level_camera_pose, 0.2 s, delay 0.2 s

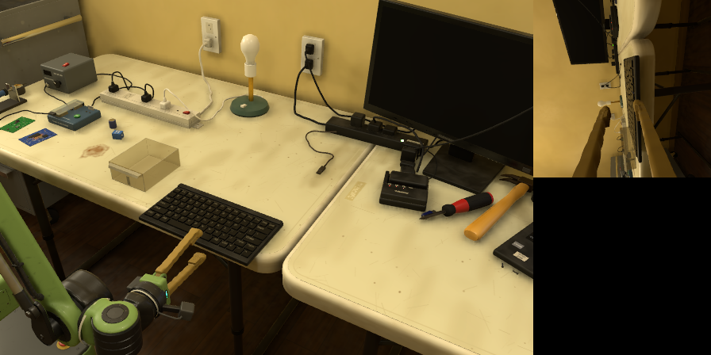R -144 703 775, 39 9 91, 7 99 -13, 44. Camera 751, 0 56 83, 100 0 0
R464676444539509591507599487044

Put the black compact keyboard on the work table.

R464687443545501589500600499041
